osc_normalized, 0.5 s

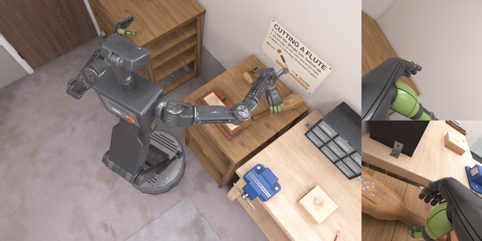R 497 -596 949, 11 -7 -99, -55 -84 0, 57, tips 15 11 125, 21 82 125, 4 83 125, -13 83 122, -28 85 109. L 457 343 1097, 71 -71 5, -70 -71 -10, 96, tips 15 12 123, 21 -106 124, 4 -106 125, -13 -107 122, -28 -104 102. Base. Camera -367 -550 2278, 34 24 -91, 53 -84 -2

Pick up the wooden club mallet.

[-0.019, -0.014, -0.190, 0.000, 0.000, 0.000, -0.18, 0.000, 0.000, 0.000, 0.000, 0.000, 0.000, 0.000, 0.000, 0.000, 0.000, 0.000, 0.000, 0.000, 0.000, 0.000, 0.000, 0.000, 0.000, 0.000, 0.000, 0.000, -1.00, 0.000, 0.000, 0.000, 0.000, 0.000, 0.000, 0.000, 0.000, 0.000, 0.000, 0.000, 0.000, 0.000, 0.000, 0.000, 0.000, 0.000, 0.000]
